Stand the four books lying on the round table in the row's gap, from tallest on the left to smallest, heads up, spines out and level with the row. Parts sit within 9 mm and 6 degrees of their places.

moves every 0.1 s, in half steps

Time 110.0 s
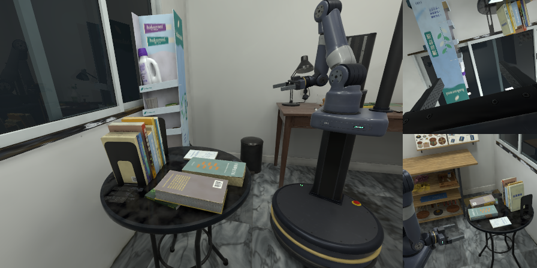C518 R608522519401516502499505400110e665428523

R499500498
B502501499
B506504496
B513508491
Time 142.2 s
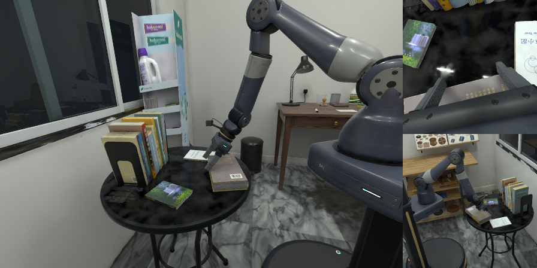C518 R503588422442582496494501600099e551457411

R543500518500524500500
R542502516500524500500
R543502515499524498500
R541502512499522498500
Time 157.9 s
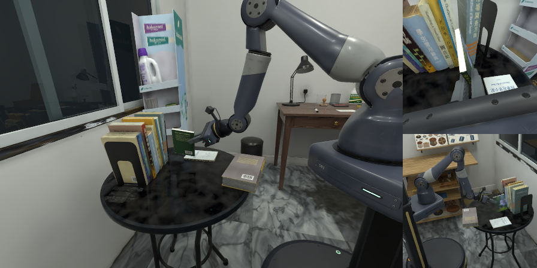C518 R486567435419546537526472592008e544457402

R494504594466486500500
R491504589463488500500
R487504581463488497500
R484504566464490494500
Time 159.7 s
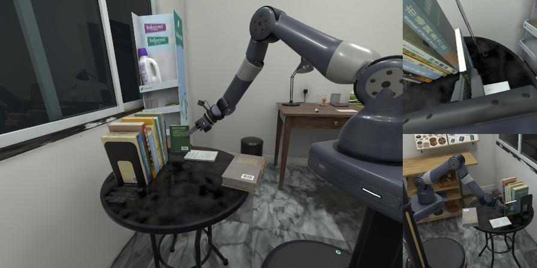C518 R478570459419559506515510598008e556463420

R452498505
R444496509501500502500
R440496509
R441498508
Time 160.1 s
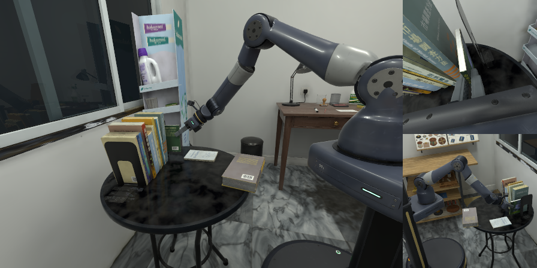C518 R468570461419559506515510598008e551468419

R444502509
R449508508
R470516507
R491520509
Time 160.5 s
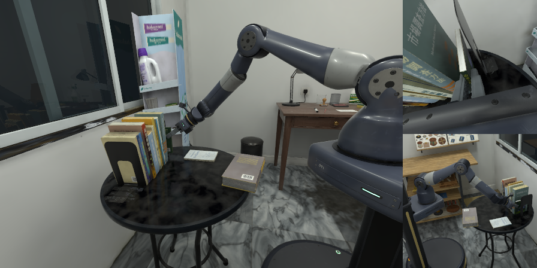C518 R457573463419559507515510598008e546475418

R504516512
R505510514
R504504509
hold
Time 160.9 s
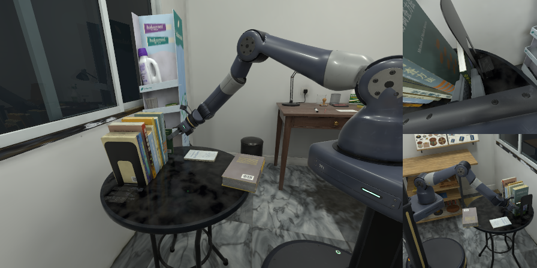C518 R458575465419559507515510598008e546478420

hold
R502498499
R502502499
R502506499
R502510499
R502510499
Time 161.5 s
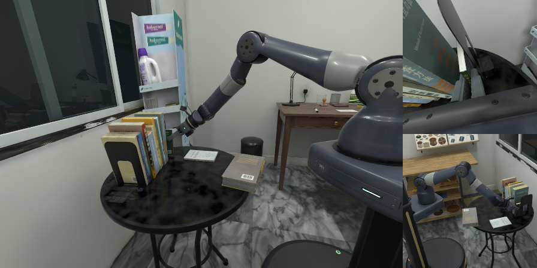C518 R458577465419559507515510598008e546480421

R502508499
R502508499
R502498499500500500500
hold
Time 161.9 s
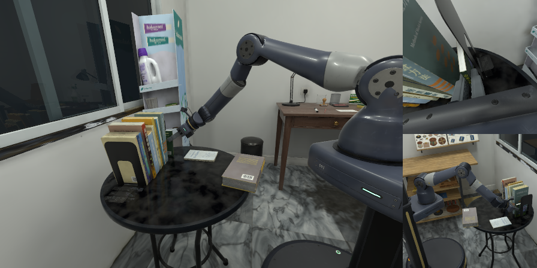C518 R458578465419558507515510598008e546481421

hold
hold
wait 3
R500496497500500500513
hold
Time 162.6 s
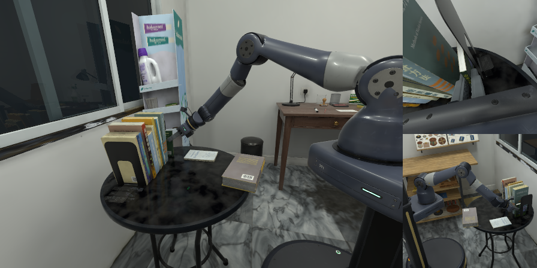C518 R458578465419558507515510598008e546480421

hold
hold
hold
hold
R516500498
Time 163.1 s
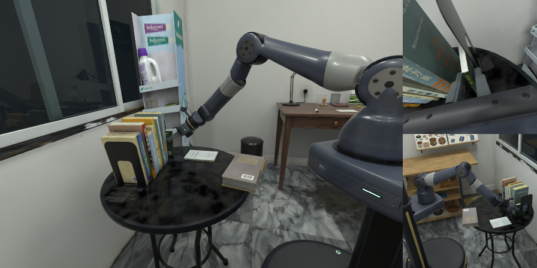C518 R457577465419558507515510598021e546480421

R529504496502500499500
R542512494509500499500
R549522492513500498491
R534526492513500498500
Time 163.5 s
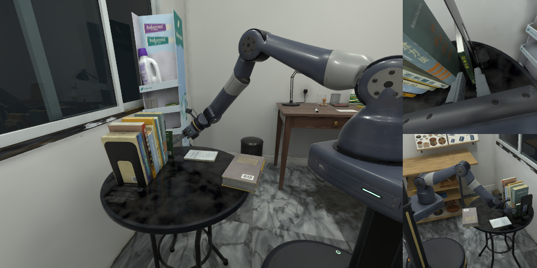C518 R464580464420559509515506599021e548477421

R514524495509500499500
R502516496
R502506499502500499500
hold
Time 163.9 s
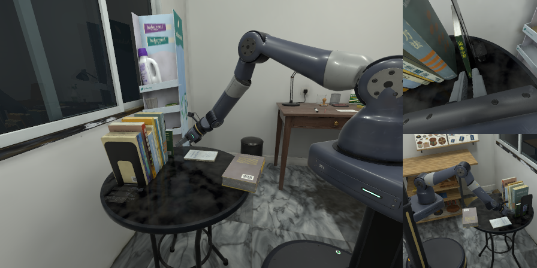C518 R467584463420559512515500599012e547479422

R502498499500500500488
hold
hold
hold
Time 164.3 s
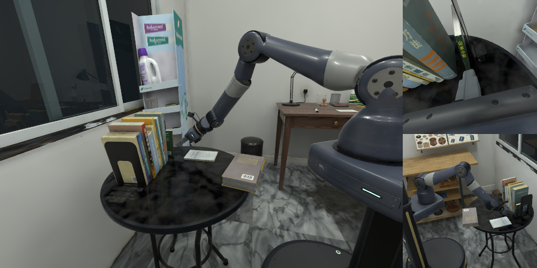C518 R467584463420559512515500599000e547479422

R499498498
R490498500
R481498501
R480498503
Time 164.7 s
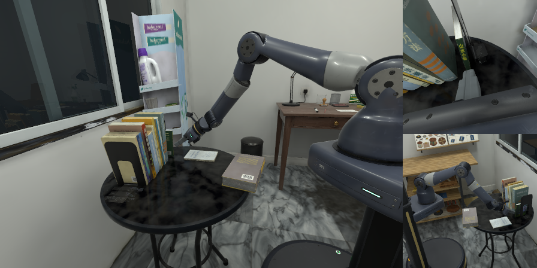C518 R465584464420559512515500599000e546480421

R482498503
R482498503
R484498502
R490498500
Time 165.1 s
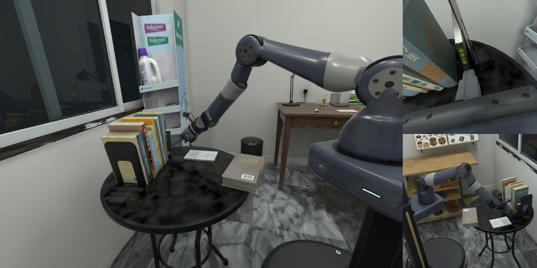C518 R461584465420559512515500599000e545482421

hold
hold
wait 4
R503498500
hold
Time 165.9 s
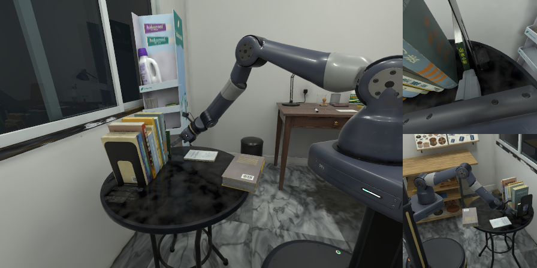C518 R461584465420559512515500599000e545482421

R502498499
hold
R510496497
R529496496500498500500
R550494493500490497540
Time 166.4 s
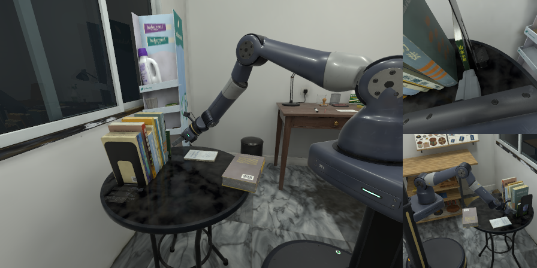C518 R463584464420559512514500599000e546481421

R568488485499476496540
R567488476500460493540
R552500469500444490540
R538514470502436486540
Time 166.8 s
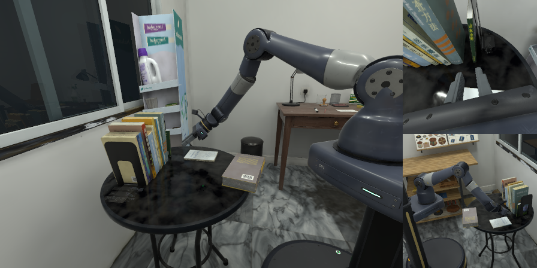C518 R476582460423563490487500599029e553477426

R532528472502436486540
R525536479502448489540
R516540488502468493540
R506532495502484496540
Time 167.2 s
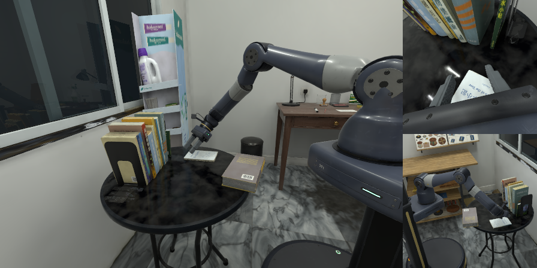C518 R481588456436568465453501588060e554487430

R502514496500494500535
hold
R502498499
hold
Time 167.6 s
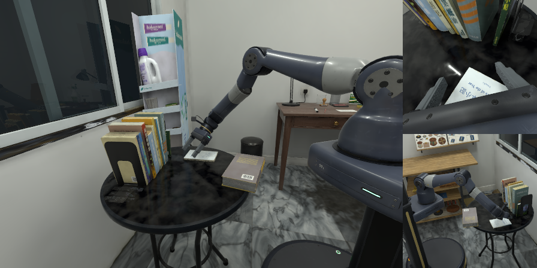C518 R481591455438569462449501586100e553489431

hold
R502502499
R503508500
R503510500
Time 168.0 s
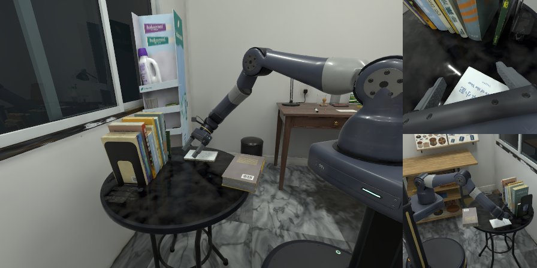C518 R481592455438569462449501586100e553490431

R502510499
R500508500
R500510500502500499500
R502510499
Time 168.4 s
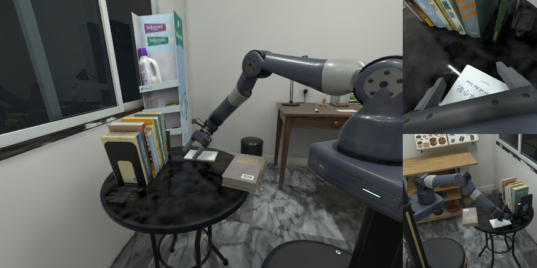C518 R481595456438569463450501586100e553492431

R500510497
R502510499
R502510499
R502498499
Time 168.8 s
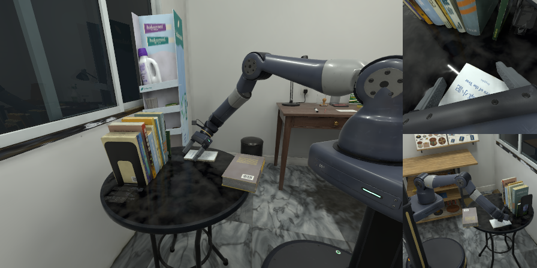C518 R481596456437569463449500586099e553494431

hold
hold
hold
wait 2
R500496497
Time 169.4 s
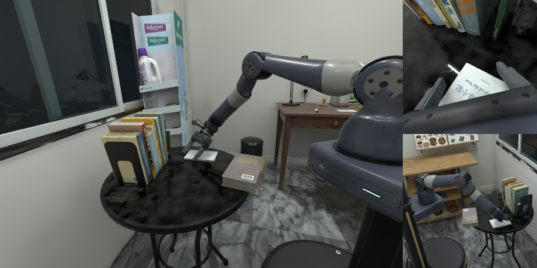C518 R482596456438569463450501586100e553493431

R500494497
hold
hold
hold
R510498503
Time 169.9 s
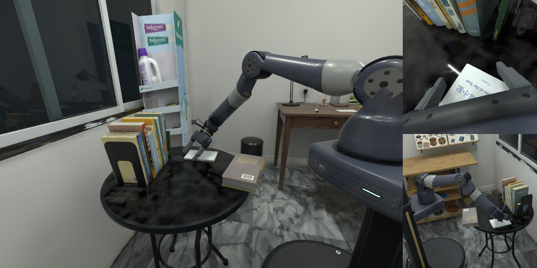C518 R482596456438569463449501586100e553493431

R519498509501502502500
R526498516500506503500
R531498522498508501500
R536498528500510500500
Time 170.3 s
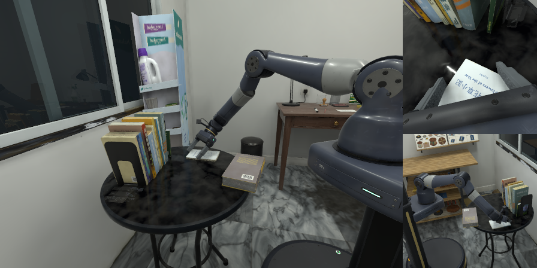C518 R487596460436568465454501589100e556492433

R539498533502514499500
R542498534502516499500
R544498533500516500500
R544498530500516500500
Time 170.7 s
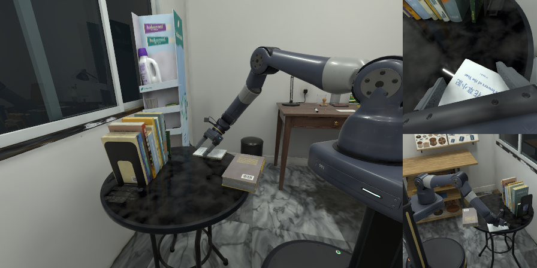C518 R496595467432569473464501593100e562489436

R544498530500516500500
R543498525500514500500
R537500520500512500500
R521500512500508500500
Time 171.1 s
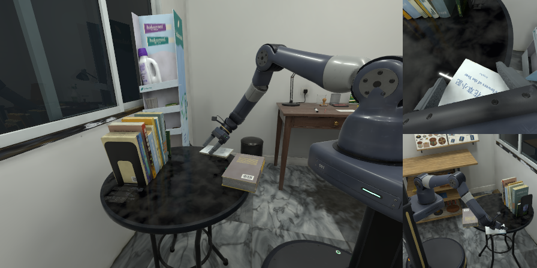C518 R505595472430568480474501596100e568486439

R507500502
hold
hold
R493492498501498502500
R486482495504496502500
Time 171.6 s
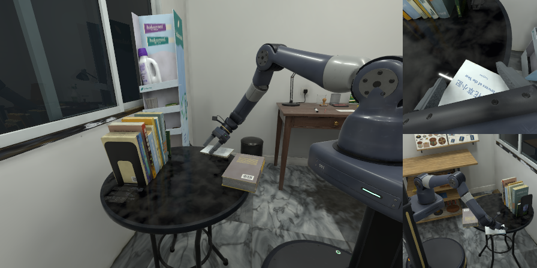C518 R504594472429568480473500596100e568486439

R484458499510490510500
R489436508517482520460
R501434524526472528460
R514442539534466532460
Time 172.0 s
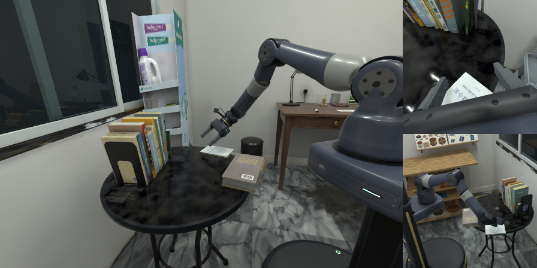C518 R503582476422559478460481590086e570482439

R528460552536466536460
R539476556538468539462
R549496551540472540500
R558506539538474539500
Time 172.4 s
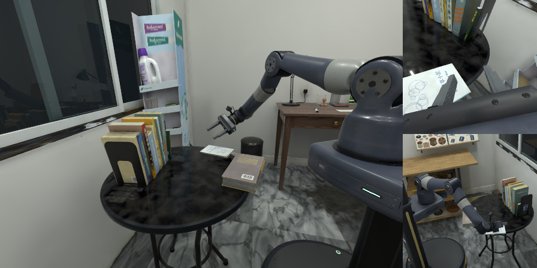C518 R512579487413542474452444568050e579492445

R567518523538476539500
R573528508538480539500
R578536495537484537500
R580540484536486533500
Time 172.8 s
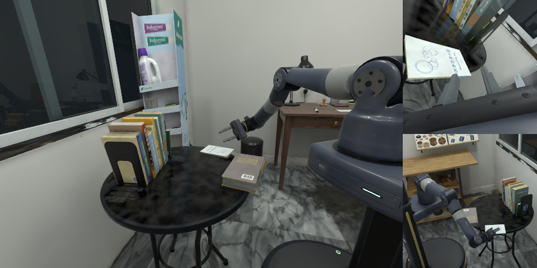C518 R527585489408525470464417542043e590507449

R578546475538488534500
R570546471536488536500
R552544467538490539500
R528534467538492539500
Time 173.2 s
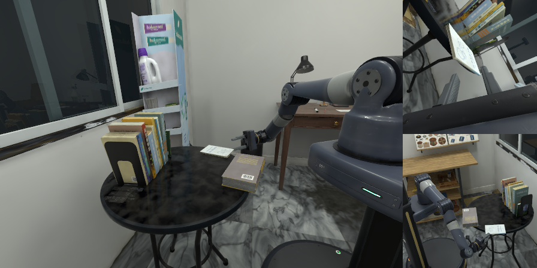C518 R541595482406507467488402514043e600522449

R500520470531496529500
R482508479519498519500
R483500487510498510500
hold
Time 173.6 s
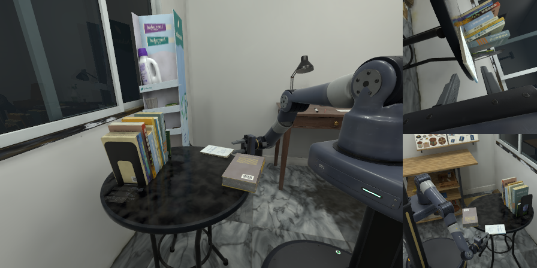C518 R539596479406500466500400501043e599529447

R499498498
R499500498
R498500497
R487500492
R475498489
R465498486
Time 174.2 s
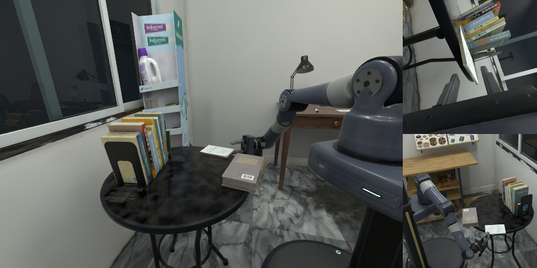C518 R536597478406500466500400501043e597529447

R463498487499500498481
R465498486
R472498488
R483500490
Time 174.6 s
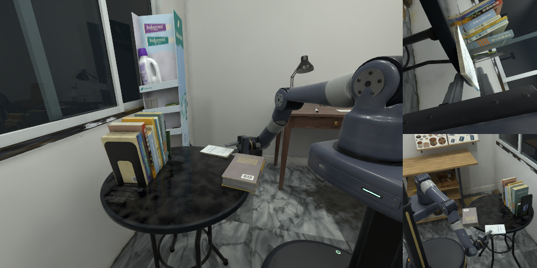C518 R528597475406500466499400501024e592527447

hold
hold
R500498500500500500476
hold
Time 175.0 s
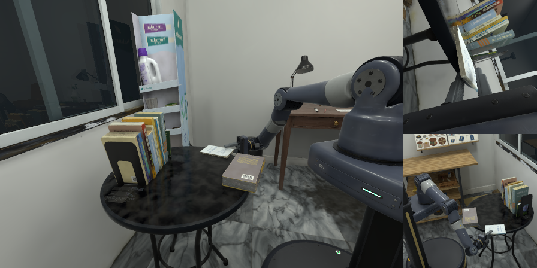C518 R528597475406500466499400502019e592527447

hold
hold
hold
hold
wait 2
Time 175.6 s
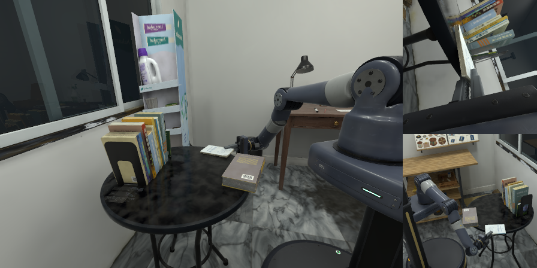C518 R528597475406500466499400502006e592527447

R500486497499500498500
R499472498495502496500
R493456498486506488500
R485448493475508479500
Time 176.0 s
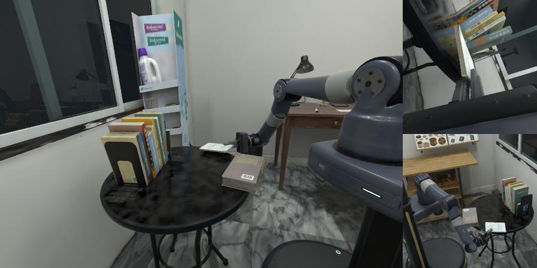C518 R527590475405504469493401509006e591518448

R477440489467510472500
R467438485462514468500
R460438480460516470500
R456442477460518472500
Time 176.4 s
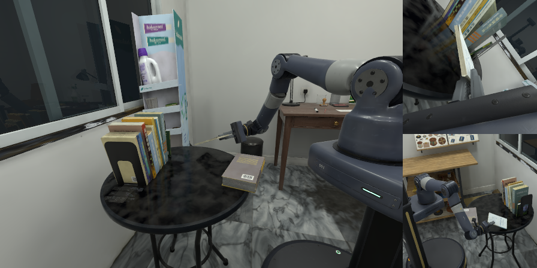C518 R519577471405518476474412539006e586494447

R453444477460520472500
R452448475458520474500
R451456477457522472500
R451464477458526474500
